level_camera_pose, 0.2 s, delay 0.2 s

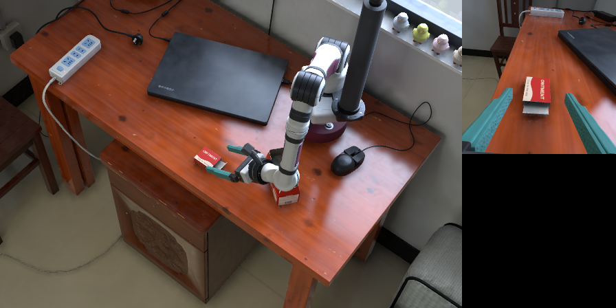R 9 1690 1094, -67 50 54, 63 0 78, 80. Camera 1744, 2 84 55, 100 -2 0
R502922524433550554563500578080

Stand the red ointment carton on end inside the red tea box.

R502923524432550554562500578080
